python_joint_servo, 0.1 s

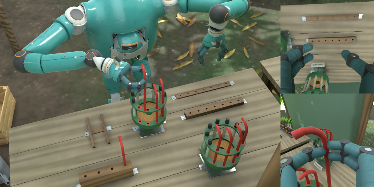R joints 89 73 -51 123 33 -30 152, 581 -43 388, 71 70 -10, 70 -71 1, 2, tips 0 -12 129, 12 7 131, -12 8 130. L joints 95 80 -41 107 104 -113 -41, 452 286 292, 0 0 -100, 9 100 0, 56, tips 0 37 146, 12 -36 146, -12 -36 147. Torso joints 416. Base. Camera 1363 -259 1273, -63 16 -76, 28 96 -4
right.servo_j([1.559, 1.280, -0.891, 2.153, 0.579, -0.524, 2.652])
right.gripper.move(0.002)
right.move_thumb(0.000, -0.012, 0.129)
right.move_index(0.012, 0.007, 0.131)
right.move_middle(-0.012, 0.008, 0.130)
left.servo_j([1.662, 1.393, -0.711, 1.870, 1.822, -1.966, -0.711])
left.gripper.move(0.056)
left.move_thumb(0.000, 0.037, 0.146)
left.move_index(0.012, -0.036, 0.146)
left.move_middle(-0.012, -0.036, 0.147)
torso.move(0.416)
base.move(0.000, 0.000, 0.000)

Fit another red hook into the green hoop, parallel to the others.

right.servo_j([1.484, 1.236, -0.826, 2.175, 0.538, -0.549, 2.665])
right.gripper.move(0.000)
right.move_thumb(0.000, 0.008, 0.113)
right.move_index(0.012, -0.010, 0.118)
right.move_middle(-0.012, -0.010, 0.118)
left.servo_j([1.655, 1.392, -0.714, 1.871, 1.819, -1.961, -0.712])
left.move_thumb(0.000, 0.038, 0.146)
left.move_middle(-0.012, -0.036, 0.146)
torso.move(0.417)
